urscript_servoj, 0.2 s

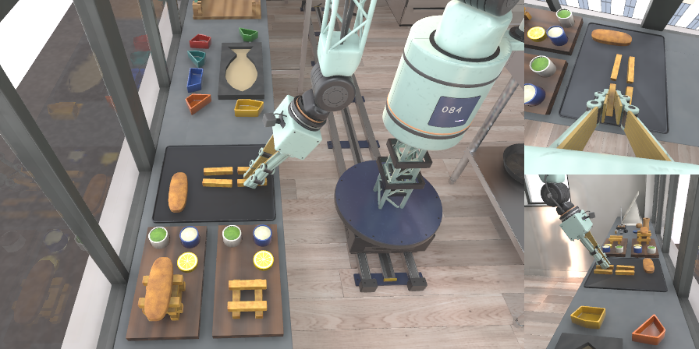R joints 53 48 130 37 -28 -3, 379 -631 34, 1 -50 -86, -100 -3 0, 15. Torso joints 222. Camera 1009 -631 793, -64 3 -76, 3 100 1
servoj([0.9310, 0.8330, 2.2671, 0.6542, -0.4928, -0.0525])
rq_move(234)
set_torso([0.222])

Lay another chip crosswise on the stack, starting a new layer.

servoj([0.9288, 0.8162, 2.2761, 0.6552, -0.4960, -0.0613])
rq_move(236)
